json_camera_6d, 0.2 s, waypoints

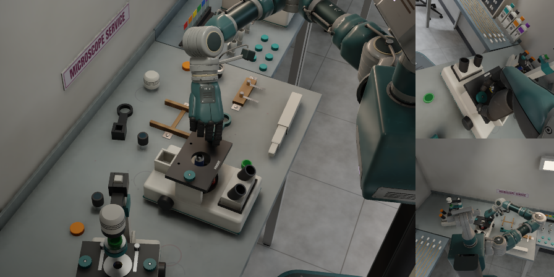R 10 -6 1416, -4 69 73, 12 73 -68, 15, tips 12 26 124, 20 67 125, 7 45 69, -10 42 62, -21 40 56. Base. Camera 1186, 5 -68 -73
{"arm": {"position": [0.010, -0.006, 1.416], "rotation": [0.993, -0.058, 0.106, 0.115, 0.726, -0.678], "gripper": 0.015, "thumb": [0.012, 0.026, 0.124], "index": [0.020, 0.067, 0.125], "middle": [0.007, 0.045, 0.069], "ring": [-0.010, 0.042, 0.062], "little": [-0.021, 0.040, 0.056]}, "base": [0.000, 0.000, 0.000]}

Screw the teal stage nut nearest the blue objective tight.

{"arm": {"position": [0.010, -0.006, 1.416], "rotation": [0.993, -0.058, 0.107, 0.115, 0.726, -0.678], "gripper": 0.005, "thumb": [0.002, 0.033, 0.124], "index": [0.031, 0.060, 0.125], "middle": [0.007, 0.045, 0.069], "ring": [-0.010, 0.042, 0.062], "little": [-0.021, 0.040, 0.055]}, "base": [0.000, 0.000, 0.000]}
